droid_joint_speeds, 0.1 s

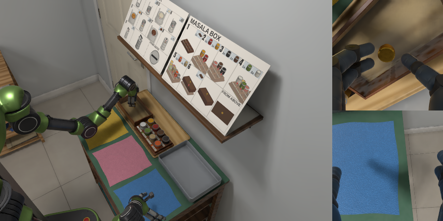R joints 7 18 116 57 -113 82, 598 -162 133, 53 21 -82, 37 -93 0, 126, tips 0 -75 146, 12 74 147, -12 74 147. L joints 31 37 84 -22 -87 -151, 594 583 93, -1 0 -100, 40 92 0, 36, tips 0 27 146, 12 -26 147, -12 -25 146. Torso joints 509. Base. Camera 554 -700 1343, 14 68 -72, 98 -20 0

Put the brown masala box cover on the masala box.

[0.00, 0.00, 0.00, 0.00, 0.00, 0.00, 0.00, 0.000, 0.000, 0.000, 0.000, 0.000, 0.000, 0.000, 0.000, 0.000, 0.00, -0.03, -0.02, 0.00, 0.05, 0.02, 0.71, 0.000, 0.000, 0.000, 0.000, 0.000, 0.000, 0.000, 0.000, 0.000, 0.000, 0.000, 0.000, 0.00]
